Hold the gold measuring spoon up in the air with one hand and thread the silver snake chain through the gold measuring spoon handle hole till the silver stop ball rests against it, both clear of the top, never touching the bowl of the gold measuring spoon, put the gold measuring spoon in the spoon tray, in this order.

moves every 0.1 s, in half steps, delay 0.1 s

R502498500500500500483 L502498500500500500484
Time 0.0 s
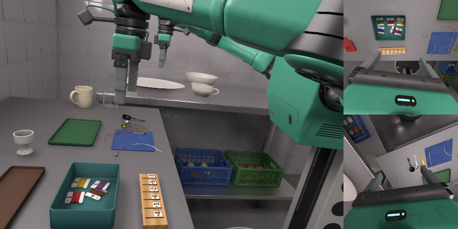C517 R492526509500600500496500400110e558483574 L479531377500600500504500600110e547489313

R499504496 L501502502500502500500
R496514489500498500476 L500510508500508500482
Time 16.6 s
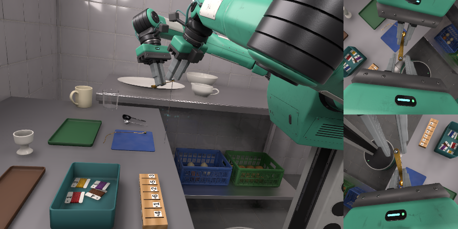C517 R496534438535587464428500430010e530491533 L505526429469590531572500570026e540490322

hold
hold
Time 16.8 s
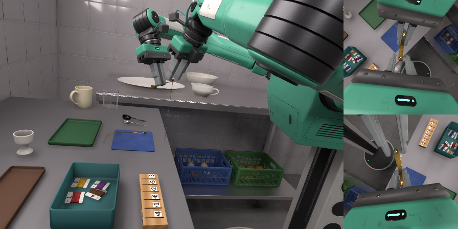C517 R496534438535587464428500430010e530491533 L505526429469590531572500570026e540490322

hold
hold
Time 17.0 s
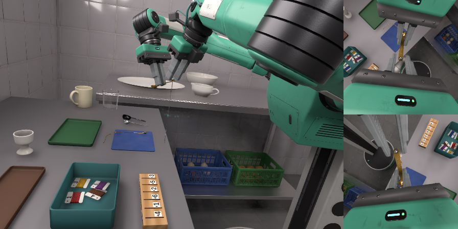C517 R496534438535587464428500430010e530491533 L505526429469590531572500570026e540490322

hold
L507490497
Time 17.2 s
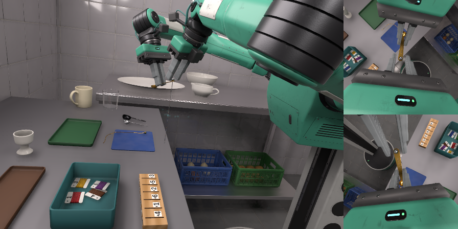C517 R496534438535587464428500430010e530491533 L505526429469590531572500570026e540490322

L510478494500500500506
L520458484
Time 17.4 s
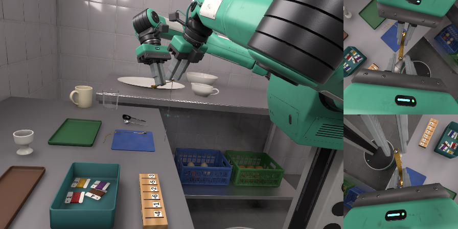C517 R496534438535587464428500430010e530491533 L505524429469590531572500570028e541489321

R501498502 L535446473500500500508e524476477
R498496501500502502500 L559454460e538476462
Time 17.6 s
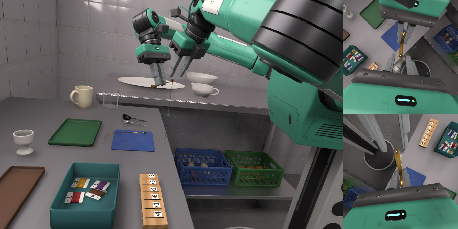C517 R496534438535587464428500430010e530491533 L508518426470590531572500570040e543486319

R491496502501506502500 L579470451500500500508
R478496505503510503500 L591486445
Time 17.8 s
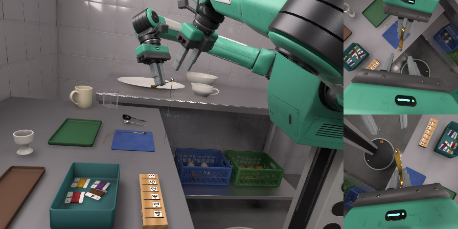C517 R495534438534587464428500431010e530491533 L514515422469590532572500570048e548485314

R466496506505514505500 L591496445500500500509
R453494509504520507500 L576500454
